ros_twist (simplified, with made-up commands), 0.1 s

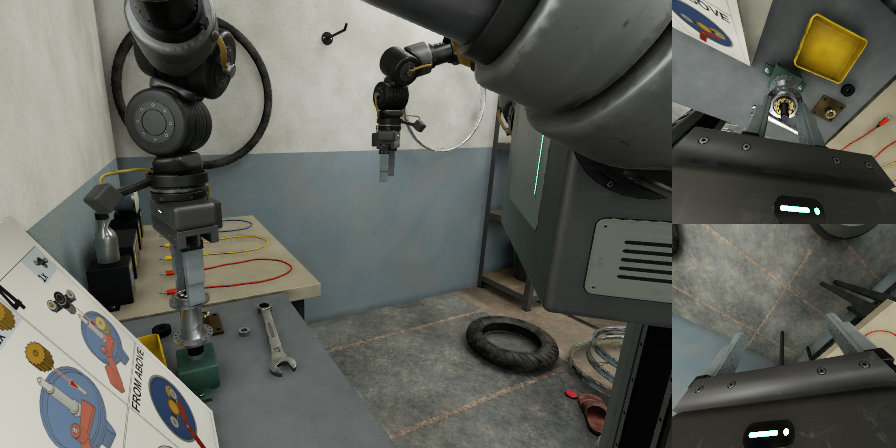R 396 -495 1008, 0 0 -100, 0 100 0, 110. L 540 175 938, 0 0 -100, 83 -56 0, 35. Camera 231 547 1146, 28 -92 -26, -96 -29 1

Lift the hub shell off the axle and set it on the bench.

right_twist: {linear: {x: 0.000, y: 0.000, z: 0.000}, angular: {x: 0.00, y: 0.00, z: 0.00}}
right_gripper: {position: 0.110}
left_twist: {linear: {x: 0.002, y: 0.000, z: 0.156}, angular: {x: 0.00, y: 0.00, z: 0.00}}
left_gripper: {position: 0.025}
